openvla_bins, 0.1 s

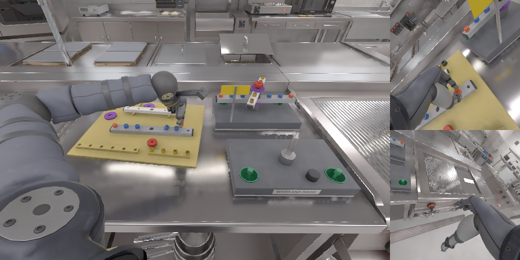R 516 112 96, 0 77 64, 66 -48 58, 96, tips 15 -12 123, 21 106 124, 4 106 125, -13 107 122, -28 104 102. L -51 -30 703, 0 78 63, -15 62 -77, 5, tips 15 -32 124, 16 -57 126, 7 -46 63, -10 -43 56, -22 -42 51. Base. Head 41 39. Camera 498, 0 -77 -64

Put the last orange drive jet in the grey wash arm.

128 128 128 128 128 128 255 128 128 128 128 128 128 128 128 128 128 128 128 128 128 128 132 132 134 128 128 128 0 128 128 128 128 128 128 128 128 128 128 128 128 128 128 128 128 128 128 128 128
